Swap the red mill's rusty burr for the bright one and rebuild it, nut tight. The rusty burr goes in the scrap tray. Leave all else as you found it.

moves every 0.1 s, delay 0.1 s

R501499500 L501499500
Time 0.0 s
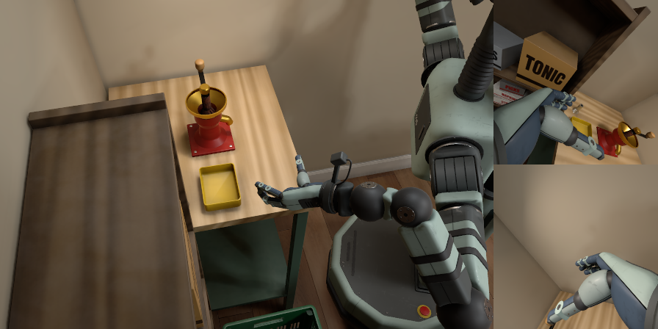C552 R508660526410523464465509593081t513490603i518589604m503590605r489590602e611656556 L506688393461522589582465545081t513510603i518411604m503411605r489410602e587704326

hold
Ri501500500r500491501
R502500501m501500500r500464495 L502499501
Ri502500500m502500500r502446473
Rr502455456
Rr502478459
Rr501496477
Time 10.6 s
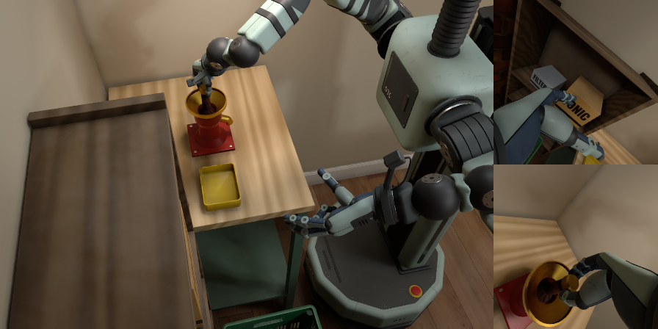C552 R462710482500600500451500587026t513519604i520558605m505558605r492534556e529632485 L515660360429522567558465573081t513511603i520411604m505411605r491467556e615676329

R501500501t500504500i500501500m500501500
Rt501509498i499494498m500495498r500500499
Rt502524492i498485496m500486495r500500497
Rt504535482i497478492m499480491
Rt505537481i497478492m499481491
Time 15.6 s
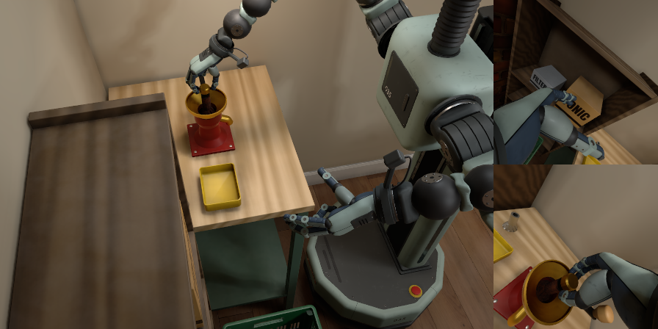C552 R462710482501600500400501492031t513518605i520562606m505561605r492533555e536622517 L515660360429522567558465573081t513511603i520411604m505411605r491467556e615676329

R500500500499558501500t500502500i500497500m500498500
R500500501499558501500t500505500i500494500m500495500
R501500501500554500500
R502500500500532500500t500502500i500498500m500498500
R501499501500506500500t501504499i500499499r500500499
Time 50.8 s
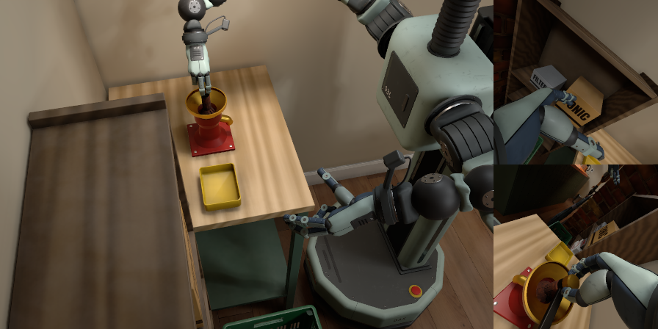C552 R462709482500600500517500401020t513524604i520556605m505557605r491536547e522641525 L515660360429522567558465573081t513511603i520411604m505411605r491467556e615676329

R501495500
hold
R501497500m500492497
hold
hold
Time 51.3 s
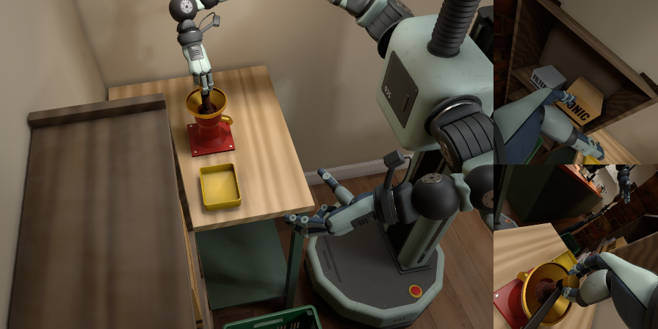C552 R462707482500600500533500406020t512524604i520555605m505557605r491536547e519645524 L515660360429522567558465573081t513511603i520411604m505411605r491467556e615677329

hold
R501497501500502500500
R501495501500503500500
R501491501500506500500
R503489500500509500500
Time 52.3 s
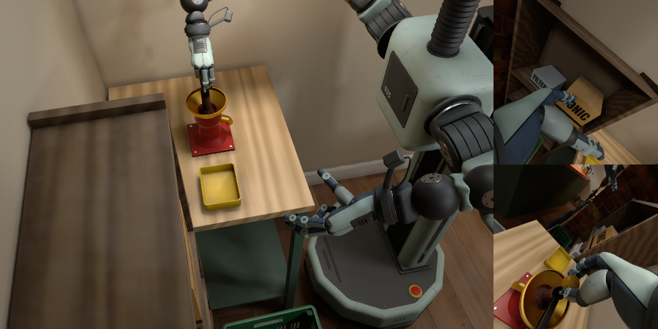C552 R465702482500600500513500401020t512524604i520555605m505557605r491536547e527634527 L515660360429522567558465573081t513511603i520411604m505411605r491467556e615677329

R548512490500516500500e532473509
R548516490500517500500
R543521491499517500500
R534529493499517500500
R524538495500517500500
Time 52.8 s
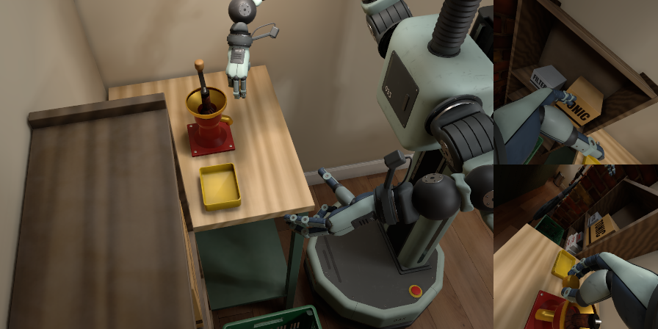C552 R489709477500600500480500402020t512524604i520555605m505557605r491536547e542621532 L515660360429522567559465573081t513511603i520411604m505411605r491467556e615676329

R515545497500516500500
R509551499500517500500
R506552500500517500500
R506551499500516500500
R506547499499515500500
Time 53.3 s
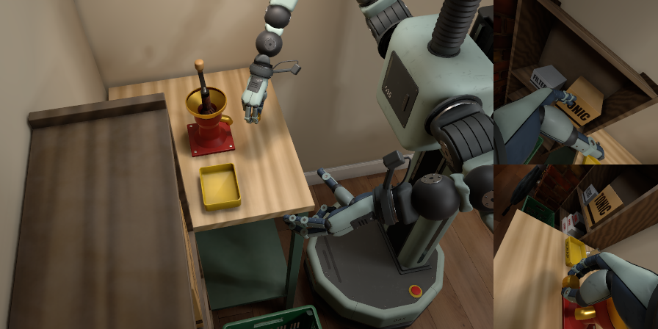C552 R497730475500600500454500411020t512524604i520555605m505557605r491536547e534628529 L515660360429522567558465573081t513511603i520411604m505411605r491467556e615676329

R505542500499513501500
R504533501500508501500
R503525501500505500500
R501517500
R501512500t502513496m500493498
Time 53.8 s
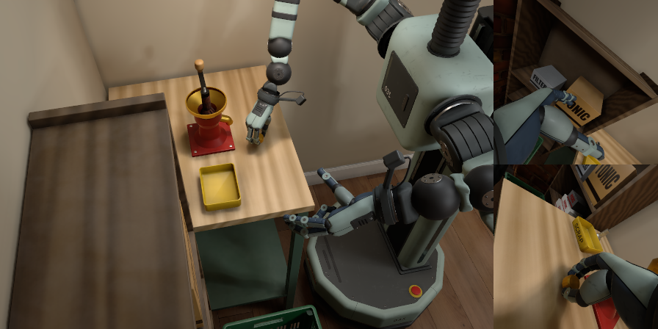C552 R499754475501600500435500424020t512524604i520555605m505557605r491536547e521642525 L515660360429522567558465573081t513511603i520411604m505411605r491467556e615676329

R501507501
R500504501t501510497i499495499m500495498
Rt500503499i500498499m500498499
Rt499500500i500501500m500501500
Rt499499500
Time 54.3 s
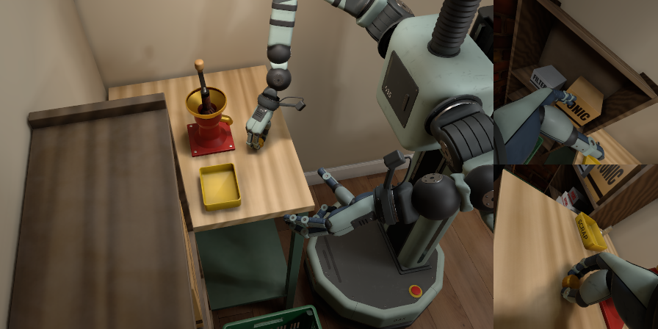C552 R499757475501600500435500424020t513524604i520555605m505557605r491536547e519646524 L515660360429522567558465573081t513511603i520411604m505411605r491467556e615676329

Ri500501500m500501500
R501500502t499499500i500501500m500501500
Rt499496500i500503500m500503500
Rt499491500i500507500m500507500r500499502
Rt500487500i500509500m500511500r500499504
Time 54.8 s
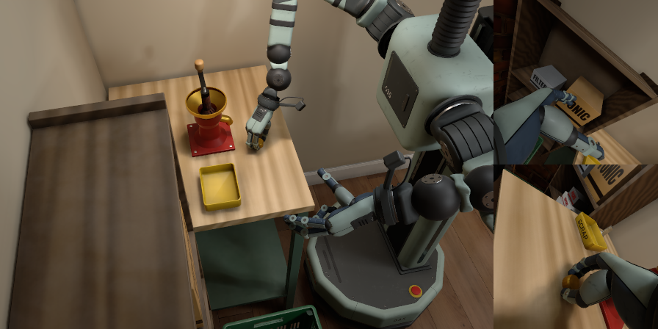C552 R499757475501600500435500424024t512522604i520558605m505560605r491536547e519646524 L515660360429522567558465573081t513511603i520411604m505411605r491467556e615676329

Rt500487500r500499504
Rt501489500m500507500r500499505
Rt501497500r500499504
Rt500502500r500499504
Rt500504500
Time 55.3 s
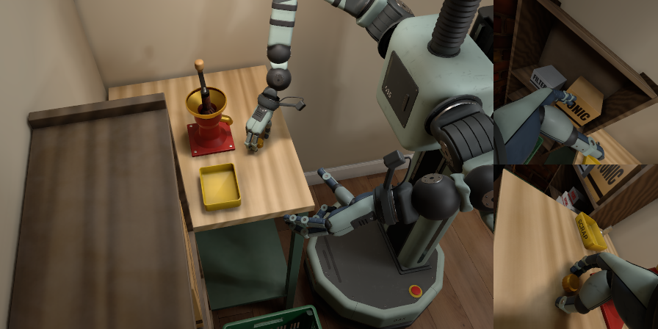C552 R499757475501600500435500424049t513507604i520567605m505570605r492534553e519646525 L515660360429522567558465573081t513511603i520411604m505411605r491467556e615676329

Rt500504500
Rm500498500
Rt500504500i500498500m500499500
Rt500509500i499496500m500496500r500500498
R501498501t501514498i499493499m500494499
R501494501t501515498i499494499m500492499r500500497
R500488501500501500500t500494500i500503500m500499500r500500501
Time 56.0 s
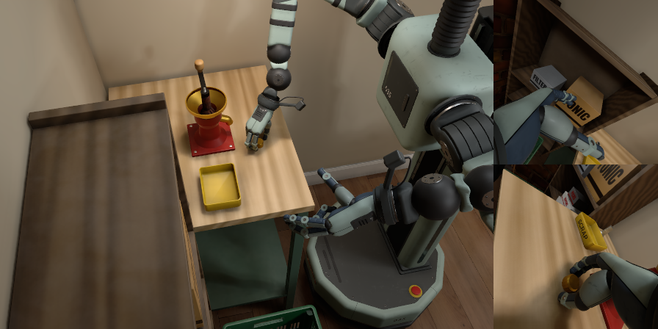C552 R499757475501600500435500424035t513518604i520563605m505567605r492534554e519646525 L515660360429522567558465573081t513511603i520411604m505411605r491467556e615676329

R500481501500502500500t499492501i501503501m500499501r500500502
R500471501500503500500
R499463502500505500500
R498454502500508500500
R497449502500510500500
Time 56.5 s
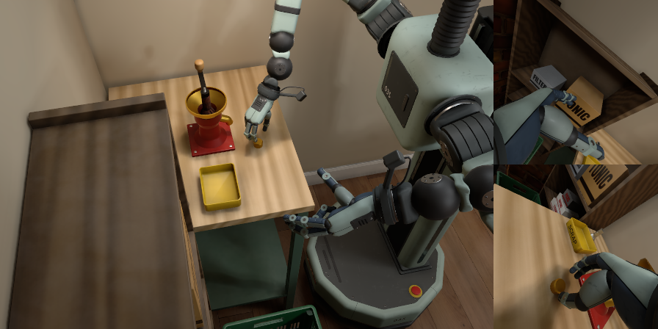C552 R499747475501600500432500427036t513515604i520564605m505564605r492533555e526635525 L515660360429522567558465573081t513511603i520411604m505411605r491467556e615676329

R496446502500511501500
R496447503500511500500
R495447503500511500500
R492450504500511500500
R485456507500511500500
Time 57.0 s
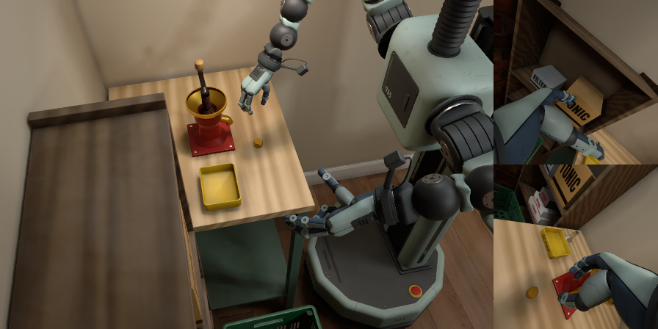C552 R496718476500600500418500442036t513515604i520564605m505564605r492534555e547615523 L515660360429522567558465573081t513511603i520411604m505411605r491467556e615676329

R477466511499511500500
R466477515499511500500
R458485519500511500500
R454491521500511500500
R454494521500511500500t500502500i500498500m500498500
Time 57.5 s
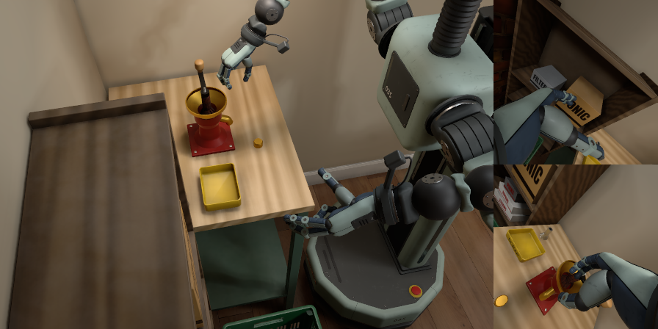C552 R484702480500600499409500458036t513515604i520564605m505564605r492534555e553611521 L515660360429522567558465573081t513511603i520411604m505411605r491467556e615676329

R459498519500509500500t500504500
R466502517500507501500t501508499i499495499m500496499r500500498
R477509513500505501500t500501500i500499500m500499500r500501500
R487513510500504501500r500500501
R495512506r500500501
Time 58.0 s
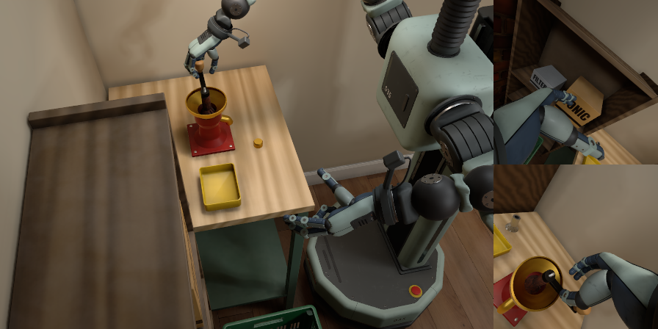C552 R462701489500600500404500473029t513520604i520560605m505561605r492534555e542617519 L515660360429522567558465573081t513511603i520411604m505411605r491467556e615676329

R499507503i500501500
R502504501
hold
R501500501
hold
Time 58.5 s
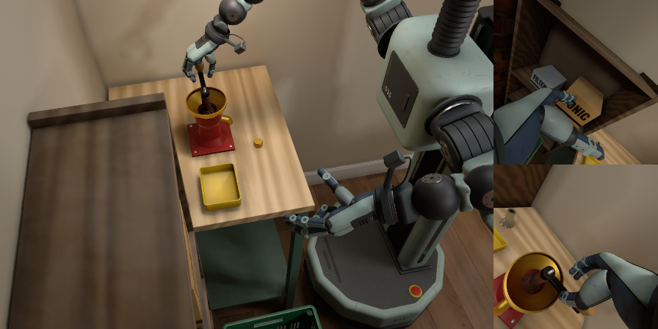C552 R460706491500600500403500476032t513517604i520562605m505561605r492534555e540619519 L515660360429522567558465573081t513511603i520411604m505411605r491467556e615676329

hold
R501502502t500503500i500496500m500497500
R501505503500501500500i500498500m500499500
R501510505500502500500t501510498i499495499m500495498r500500498
R501513505500502500500t500501500i500498500m500498500r500500501
R501514505t500503500i500497500m500498500r501500500
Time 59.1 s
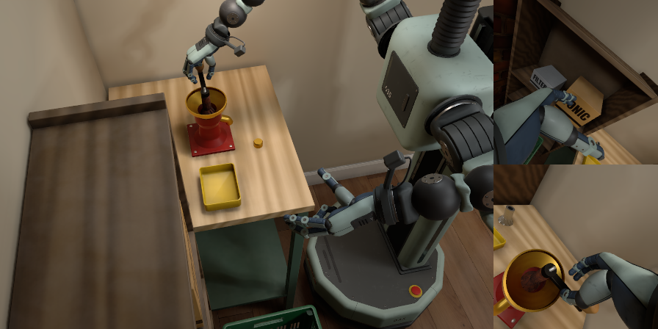C552 R460708491500600500403500477026t513521604i520559605m505559605r492534555e539619519 L515660360429522567558465573081t513511603i520411604m505411605r491467556e615676329

R501512504500501500500t500508498i500495499m500495499r500500499e493507504
R501509503t500499500i500499500m500499500r500501500
R501505502t500497501i500502501m500501501r500500501
Rt499494502i500503501r500500501
R501500501
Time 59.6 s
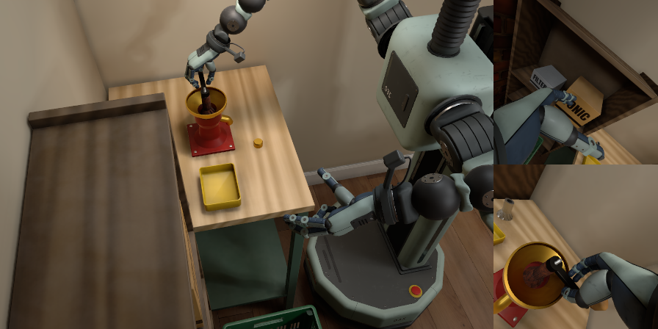C552 R460714493500600500402500479021t513523604i520557605m505557605r492534555e536622520 L515660360429522567558465573081t513511603i520411604m505411605r491467556e615676329

Rt500501500i500497500m500498500
Rt500505500i500494500m500494500
Rt500507500
Ri500494500m500494500
Rt500505500i500494500m500494500
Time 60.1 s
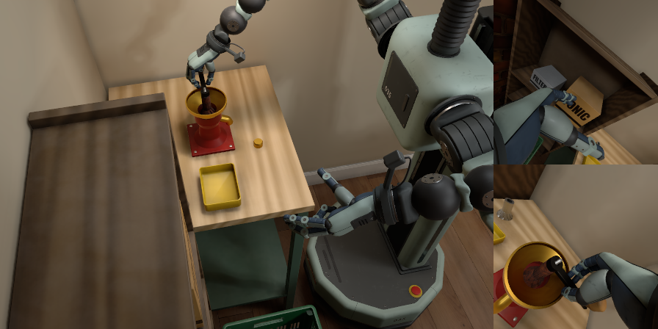C552 R460714493500600500402500479014t513526605i520552606m505552606r492534555e536622520 L515660360429522567558465573081t513511603i520411604m505411605r491467556e615676329

Rt500501500i500494500m500494500
Rt500503499i500498499m500499499
Rt501512496i499495497m500497497r500500499
Rt502520493i498492497m500494496r500500497
Rt503524491i498489496m499490495
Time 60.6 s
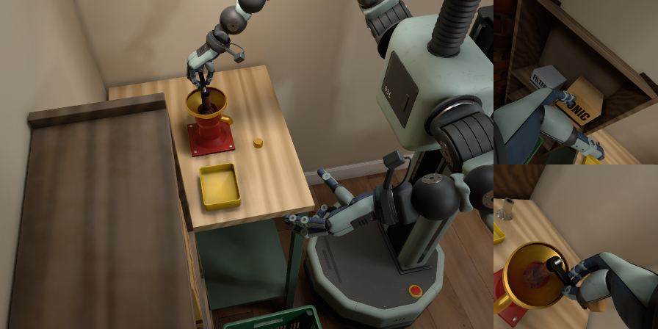C552 R460714493500600500402500479010t513527605i520549605m505550605r492534555e536622520 L515660360429522567558465573081t513511603i520411604m505411605r491467556e615676329

Rt502522492i498489496
Ri498488495r500500498
Rr500500498
Rr500500498
hold
Rt503522491r500500498 L501499502t500498501i500504501m500502500
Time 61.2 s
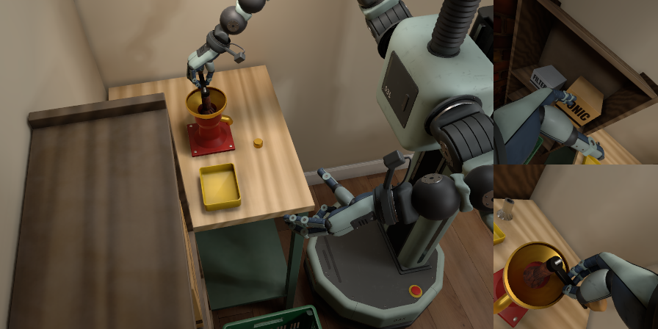C552 R460714493500600500402500479009t512528605i520549605m504549605r492534551e536622520 L515660360429522567558465573081t513511603i520411604m505411605r491467556e615676329

R501498501 L499501507499501500500t500495501i500508501m500505500
R501497501 L496503513497503500500t500492501i500511501m500508500
R501495501r500501498 L491506524495506500500t500490501i500511500m500510500
R501493501 L487509534493508501500t500489500i500511500m500511500
R501491501 L483512543492511501500t500489500i500511500m500512500
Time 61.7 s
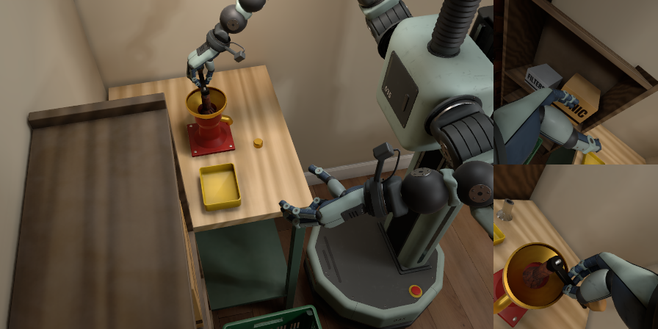C552 R460713493500600500402500479009t512528605i520549605m504549605r492534548e536622520 L512662367433525570563469571067t513501605i520424605m505420605r491467556e614674329

R501488501 L481513547491512501500t500489500i500505500m500512500
R501485501r500501499 L480513549490512501500t500495500i500504500m500505500e470471504
R501483501 L480514550490512501500t500495500i500503500m500505500e466469507
R500484503 L480514549491512501500t500496500m500503500e464468511
R498484505500499500500 L480513549490512501500t500495500i500503500e461468515
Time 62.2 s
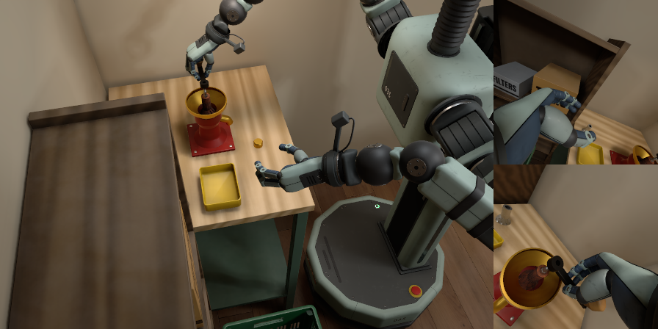C552 R460706493500600500402500479009t512528605i520549605m504549605r492536547e539619520 L500670391449538577577480560045t513490605i520433606m505432605r491467556e601660330

R495486511500497500500 L481513549490513501500t501478496i499511498m500511497r500499498
R492490518500495500500 L480513550490513501500t500499500i500501500m500501500r500499500
R486494526500492500500 L479514550490512501500i500498500
R483498532500491500500 L479514549490512501500r500500501
R483499532500491500500 L479514550490512501500
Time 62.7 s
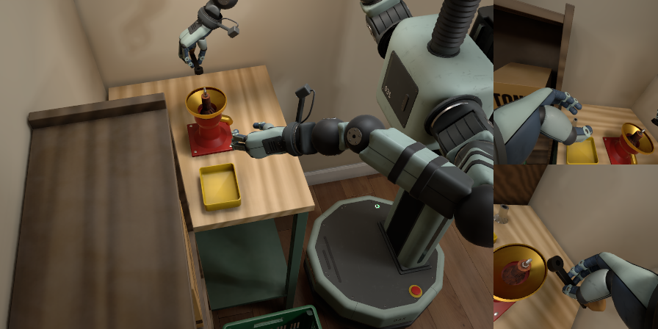C552 R454701501500600500405500470009t512528605i520549605m504549605r492536547e540620524 L489679417467552579590491544035t513484604i519436605m505436605r491466555e579645340

R486499527500492500500 L480513549490512501500m500499500
R490499519500494500500 L481513549490512501500
R495498512500497500500 L480513549491512501500e461498542
R499498505 L480514548491512501500e463502544
L480514548490512501500e467502547
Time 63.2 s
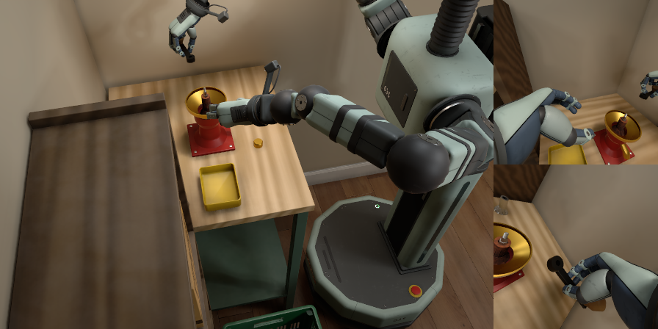C552 R448701512501600500408500460009t512528605i520549605m504549605r492536547e536626531 L478686441482564575597497526040t513487605i520435605m505434605r491466556e557639359

R501498499 L480513549490512501500e470503551
L480513549490512501500
L480514548491512501500
L482515546491512501500
L485517539493509501500
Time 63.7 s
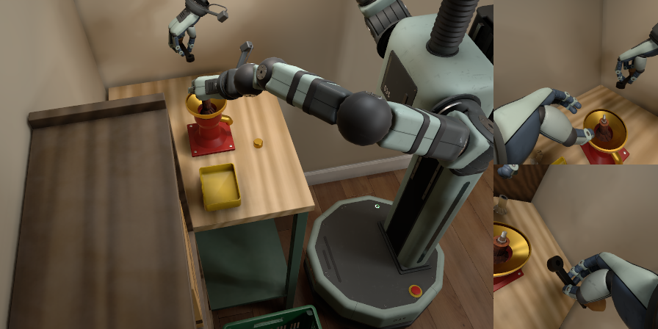C552 R447701512501600500408500460009t512528605i520549605m504549605r492536547e536626531 L467694467498576564600500503040t513487605i520435605m505434605r491466556e541641386

L489520531495507501500
L495522520497504501500
L499521511
L501516505
L501509502500500500500
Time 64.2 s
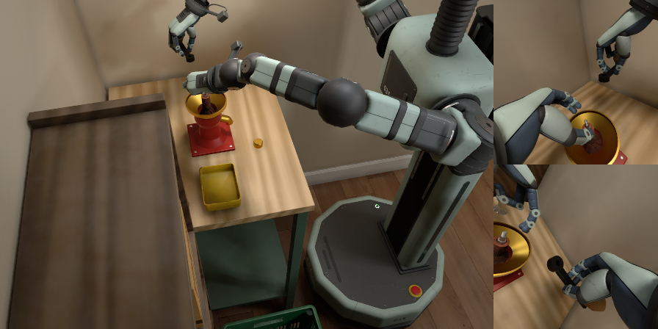C552 R447701512501600500408500460009t512528605i520549605m504549605r492536547e536626531 L462707482505582557600500492040t513487605i520435605m505434605r491466556e535649403

L501504500
hold
L502500499
hold
hold
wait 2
